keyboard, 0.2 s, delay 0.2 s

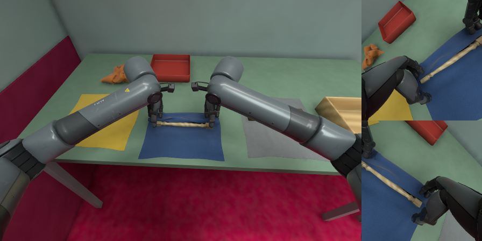R 113 481 431, -2 93 -36, 4 37 93, 58, tips 17 9 123, 27 84 125, 6 84 124, -16 84 121. L -94 482 433, 0 93 -37, -5 -36 -93, 58, tips 17 -9 124, 27 -83 125, 6 -84 125, -16 -84 121. Base. Head 0 49. Camera 536, 0 75 66, 100 0 0

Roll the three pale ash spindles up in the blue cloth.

R> x1 L> f2
